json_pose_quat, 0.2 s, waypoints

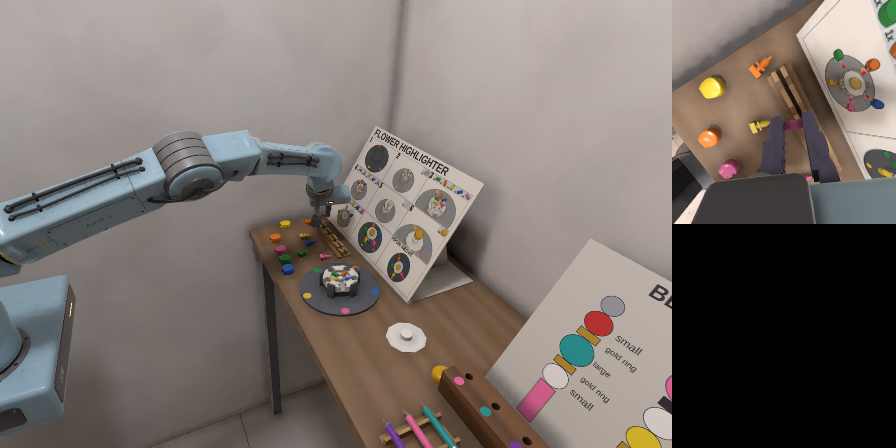R 780 200 70, 15 37 -92, 96 -28 5, 17. Base. Camera 403 -667 596, 38 77 -51, 90 -43 3
{"arm": {"position": [0.780, 0.200, 0.070], "rotation": [0.102, -0.782, -0.589, -0.175], "gripper": 0.017}, "base": [0.000, 0.000, 0.000]}

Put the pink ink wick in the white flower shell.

{"arm": {"position": [0.761, 0.105, 0.076], "rotation": [0.046, -0.937, -0.314, -0.143], "gripper": 0.015}}
